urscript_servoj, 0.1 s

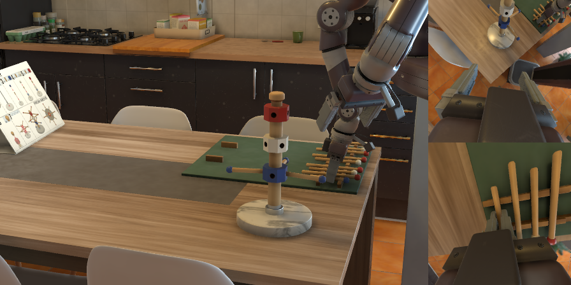R joints 44 46 78 75 -4 -32 -5, 222 -332 775, 18 -12 -98, -57 -82 0, 11. L joints 19 19 41 82 -135 -58 44, 453 180 1099, 5 -62 -79, -100 -8 0, 94. Torso joints 847. Base. Camera 1072 1366 1445, -26 -92 -29, -96 27 -1
servoj([0.7640, 0.8110, 1.3651, 1.3039, -0.0725, -0.5499, -0.0931]) # right
rq_move(225) # right
servoj([0.3263, 0.3375, 0.7171, 1.4281, -2.3525, -1.0103, 0.7725]) # left
rq_move(0) # left
set_torso([0.847])
set_base([0.000, 0.000, 0.0000])

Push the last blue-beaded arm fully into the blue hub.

servoj([0.7638, 0.8171, 1.3649, 1.2981, -0.0721, -0.5511, -0.0931]) # right
rq_move(255) # right
servoj([0.3254, 0.3393, 0.7161, 1.4265, -2.3531, -1.0109, 0.7744]) # left
set_base([0.000, 0.000, 0.0001])
